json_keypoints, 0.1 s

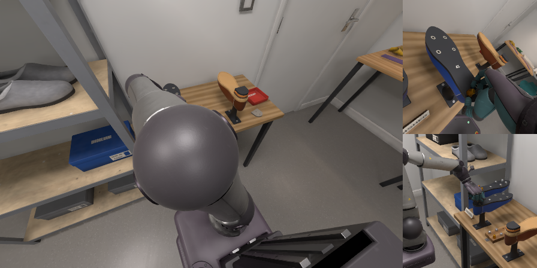R 469 39 166, 0 -1 -100, 41 -91 1, 15, tips 17 26 107, 17 69 107, 6 43 73, -10 40 64, -21 39 57. Base. Camera 10 125 626, 56 -25 -79, -40 -91 0
{"arm": {"points": [468.4, 39.9, 285.5, 461.5, 55.0, 165.4, 475.7, 23.4, 165.6], "thumb": [17.4, 26.5, 106.5], "index": [17.1, 68.9, 107.1], "middle": [6.0, 43.2, 73.4], "ring": [-10.0, 39.9, 64.4], "little": [-21.5, 39.0, 57.0]}, "base": [0.0, 0.0, 0.000]}

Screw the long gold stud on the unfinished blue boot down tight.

{"arm": {"points": [469.3, 38.7, 286.9, 459.9, 47.3, 166.8, 479.4, 28.8, 167.0], "thumb": [17.4, 33.4, 104.5], "index": [18.1, 63.0, 106.1], "middle": [6.0, 43.2, 70.4], "ring": [-10.0, 40.9, 62.4], "little": [-21.5, 40.0, 57.0]}, "base": [0.0, -0.1, 0.000]}
